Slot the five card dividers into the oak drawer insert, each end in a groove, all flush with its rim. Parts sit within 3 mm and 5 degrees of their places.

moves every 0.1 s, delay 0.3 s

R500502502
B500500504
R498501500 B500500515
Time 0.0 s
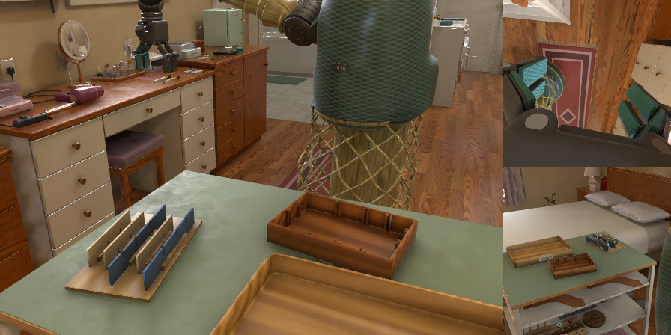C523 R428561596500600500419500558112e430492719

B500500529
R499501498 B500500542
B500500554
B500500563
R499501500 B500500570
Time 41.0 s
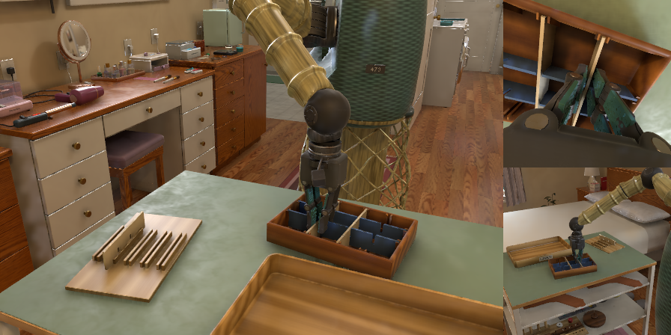C523 R537612450500600500416500554021e481492538

R489467498500499500500e508479505
R471464498500497500500e497481511
R452472497500496500500e489488513
R439487495501494500500
R435498494501493500500
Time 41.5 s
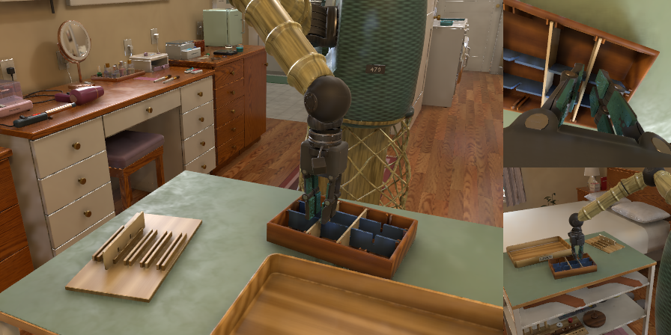C523 R536604450500600500415500553022e479488541

R434502494500493500500e486505508
R434501495500493500500e486506508
R434501496500494500500e489505507
R434502495500494500500e492504506
R434502495500493500500e493505505
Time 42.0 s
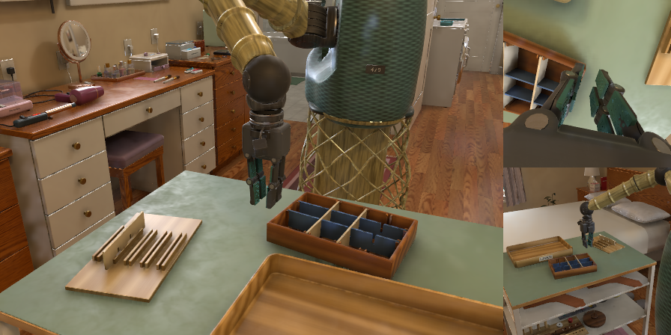C523 R505596447500600500410500544022e464491551

R435501495500493501500e495505502
R435502494500493501500e497505501
R436504494500494500500e499506499
R437507494500494500500e500509497
R447511495499494501500
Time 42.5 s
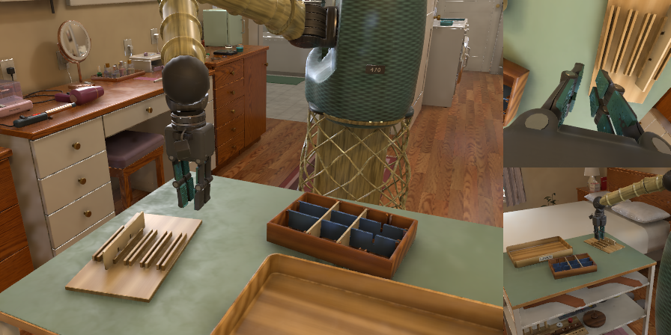C523 R469595445501600500405501532022e453500557

R464517496500496501500
R482516497500498501500
R494509498
hold
hold
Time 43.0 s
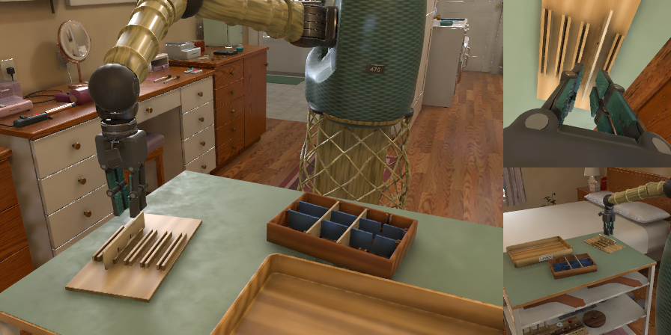C523 R440600443501600500402501522022e450511557

hold
R499502498
R499503498
R501511497
R503520497
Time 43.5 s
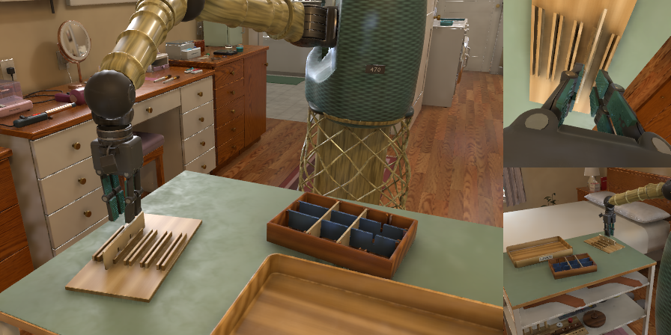C523 R438601443500600500402500521022e450512556

R502525497
R500523499
R499514499
hold
hold
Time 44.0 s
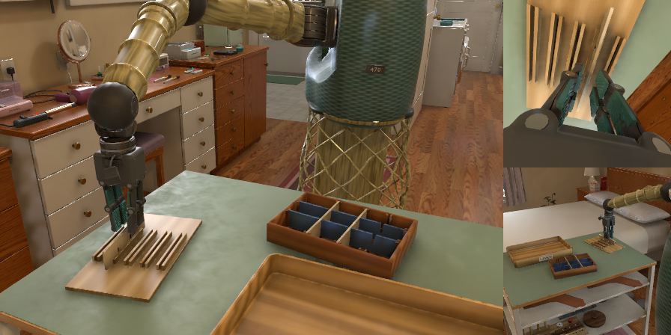C523 R439608442500600500402500521022e451515554

R499501499500500499478
R499502500
R499502499500500500500
hold
hold
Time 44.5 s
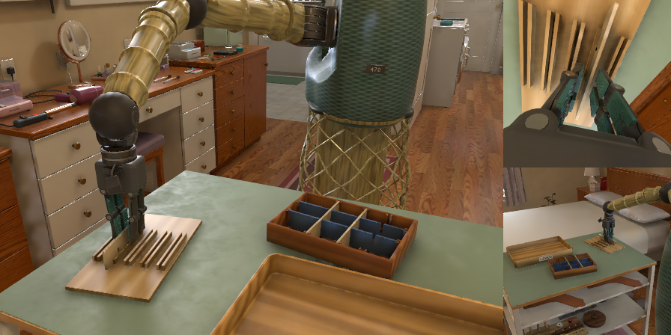C523 R439611442500600500402500521022e452517554

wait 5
R500502499
hold
R500502499
hold
hold
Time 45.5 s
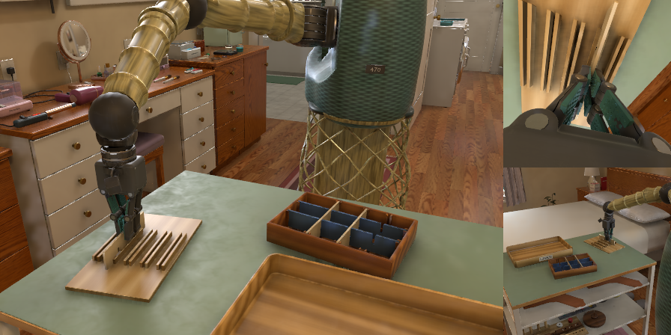C523 R439611442500600500402500521003e452517554

R500488499e502481502
R502472498500499500500e502473504
R510459498500492499500
R523456498500484499500
R539469497500474500500
R551485496500466500500e512474496
R556497496501463500500e514483492
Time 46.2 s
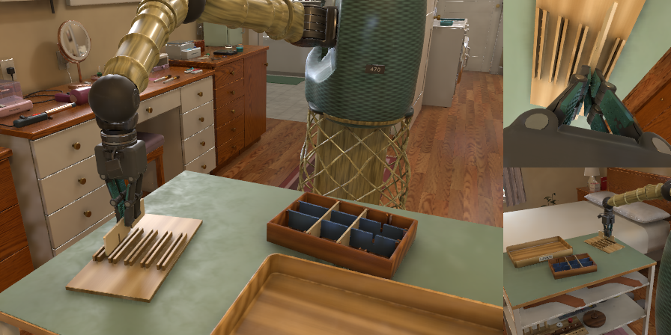C523 R441600442500600500401500517003e451512556

R556501497501462499500
R556502497500462499500
R559501495500461499500e522487484
R559501496500462499500e524490481
R558502496500462499500e526491480
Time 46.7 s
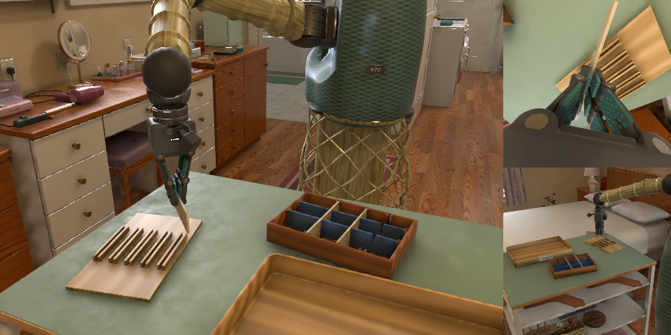C523 R468591440500600500410500457003e453504556

R557502496500462499500e528492479
R557501496500462499500e531492477
R558501497500462499500e533493476
R557501497500462500500e534495476
R557502497500462500500e536497476
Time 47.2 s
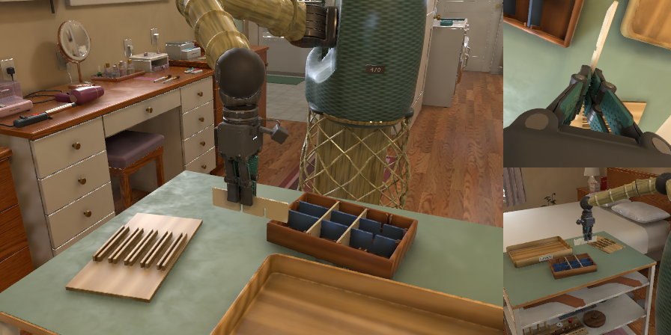C523 R500591438500600500461500408003e461503549

R557502497500462499500e539498474
R557502497500462499500e541498475
R556502497500463499500e544500474
R556508497500463499500e546505473
R552514497499466499500e546506474
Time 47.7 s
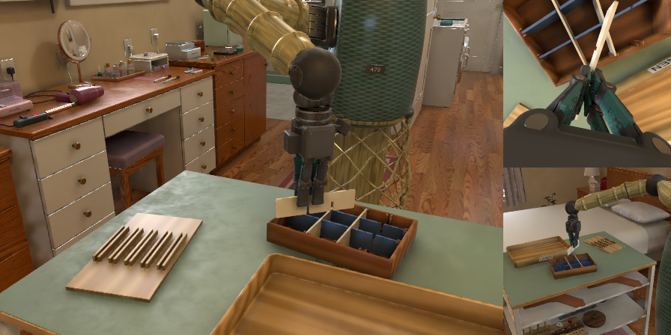C523 R528591437500600500526500403003e473504540

R536520498499476499500e539508478
R518522499500487500500e531510483
R505515500500495499500
hold
R499500500
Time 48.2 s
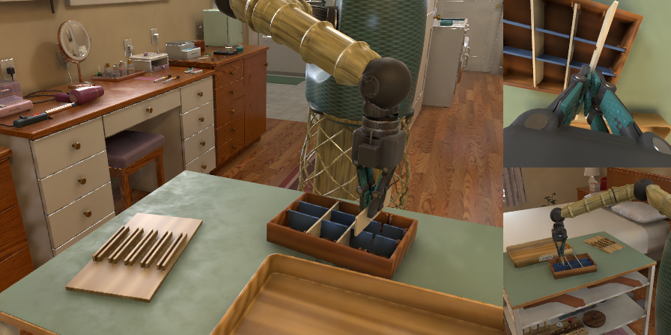C523 R560596435500600500582500443003e487508530

hold
hold
hold
R498501500
R498501501
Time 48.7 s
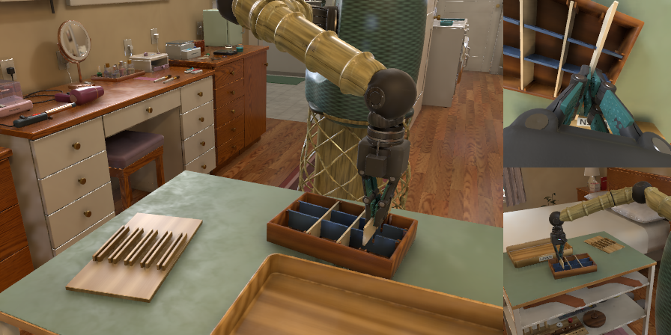C523 R561600435501600500584500446003e488511529

hold
R498501500
hold
hold
R499502499499500501500
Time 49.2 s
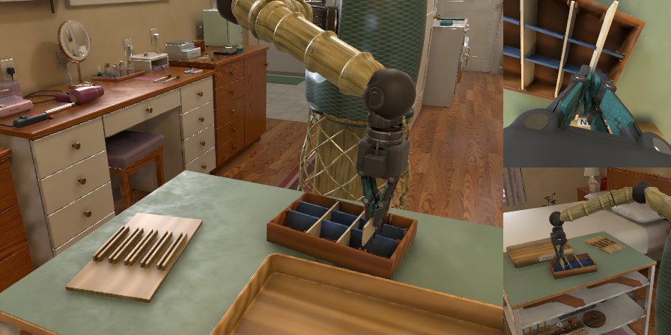C523 R561600435501600500584500446003e487511529

R499504499
R500507499
R500511500
R499516500
R499519500
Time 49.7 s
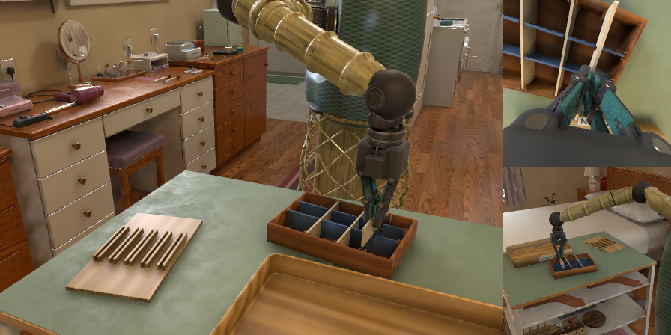C523 R561600434500600499584500446003e488511529

R499520500
R499519500e518508491
R499513500
R498507500
R499504501
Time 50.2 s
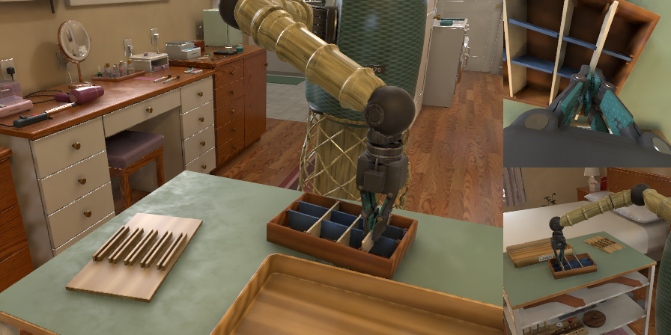C523 R561608434499600499584500446003e489514528

hold
R499502500
hold
R499502500500500500516
hold
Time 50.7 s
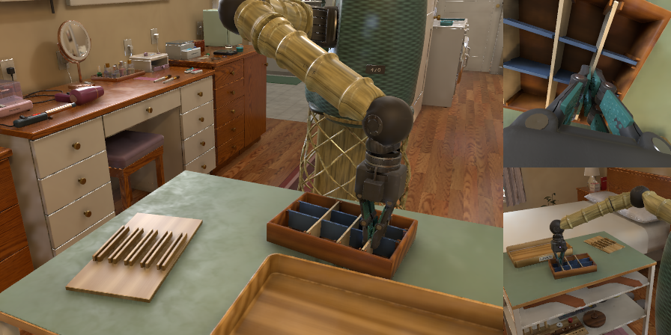C523 R561612434500600499584500446003e489517527

hold
hold
R499498500
R499486500
R498471500500500500531
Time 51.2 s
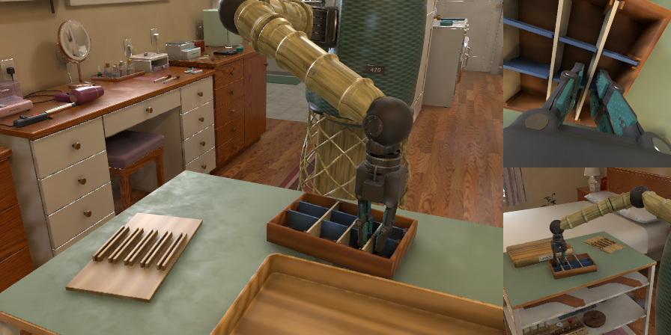C523 R561612434500600499584500446022e489517527

R499455500e514475499
R499446500500500500540e514472500
R499453500500500500520e516474499
R499467500
R499485500
